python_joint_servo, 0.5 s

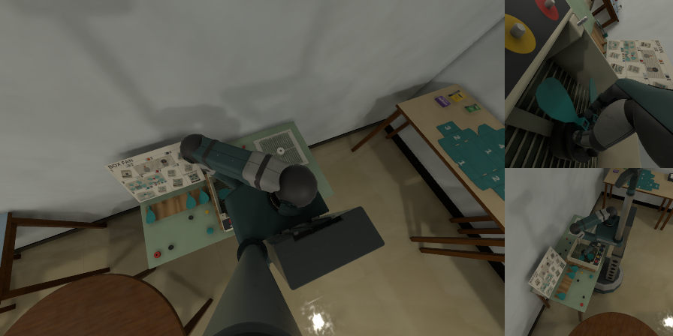R joints -43 93 134 -87 -31, 226 150 818, 29 -15 -95, 39 92 -3, 15, tips 15 26 124, 16 68 126, 6 44 72. Torso joints 865. Base. Camera -8 152 1790, 34 -13 -93, -37 -93 0
arm.servo_j([-0.751, 1.628, 2.333, -1.511, -0.536])
arm.gripper.move(0.015)
arm.move_thumb(0.015, 0.026, 0.124)
arm.move_index(0.016, 0.068, 0.126)
arm.move_middle(0.006, 0.044, 0.072)
torso.move(0.865)
base.move(0.000, 0.000, 0.000)

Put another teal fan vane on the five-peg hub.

arm.servo_j([-0.703, 1.634, 2.375, -1.654, -0.356])
arm.gripper.move(0.027)
arm.move_thumb(0.015, 0.017, 0.124)
arm.move_index(0.015, 0.076, 0.126)
arm.move_middle(0.006, 0.044, 0.074)
